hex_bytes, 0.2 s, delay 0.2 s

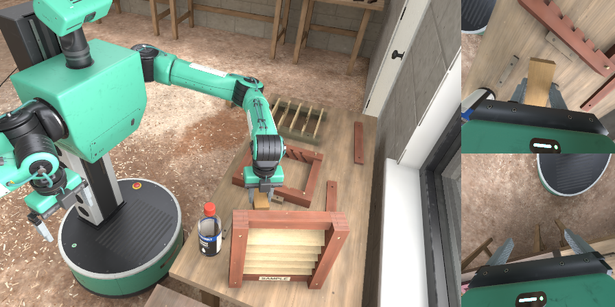R -374 655 466, 0 100 0, 48 0 88, 110. L 118 761 631, 0 100 -1, 100 0 8, 44. Base. Camera 859, 2 67 74, 100 -4 0

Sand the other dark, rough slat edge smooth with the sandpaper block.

800800800800800800000A3C8B17F27F481688CB01800800800
